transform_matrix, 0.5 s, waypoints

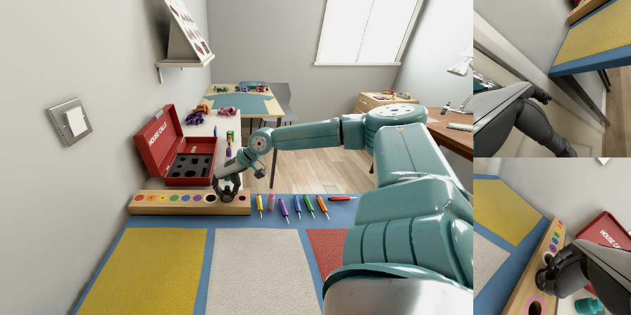R 472 -418 916, 0 -1 -100, 86 50 0, 20, tips 16 28 125, 21 63 125, 4 63 125. L 330 107 849, 0 0 -100, -100 0 0, 96, tips 15 12 123, 21 -106 124, 4 -106 125. Base. Head -50 32. Camera 136 -68 1357, 55 -65 -53, -77 -64 0
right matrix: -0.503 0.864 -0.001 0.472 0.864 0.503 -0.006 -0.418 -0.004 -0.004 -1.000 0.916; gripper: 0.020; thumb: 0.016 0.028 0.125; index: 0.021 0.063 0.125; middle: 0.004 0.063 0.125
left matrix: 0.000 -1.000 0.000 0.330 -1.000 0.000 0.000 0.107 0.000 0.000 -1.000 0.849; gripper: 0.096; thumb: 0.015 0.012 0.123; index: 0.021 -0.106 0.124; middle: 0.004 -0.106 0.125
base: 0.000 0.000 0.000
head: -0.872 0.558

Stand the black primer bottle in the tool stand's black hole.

right matrix: -0.502 0.865 -0.007 0.472 0.865 0.502 -0.005 -0.418 -0.001 -0.008 -1.000 0.912; gripper: 0.005; thumb: 0.016 0.043 0.121; index: 0.020 0.055 0.123; middle: 0.004 0.057 0.123
head: -0.869 0.560
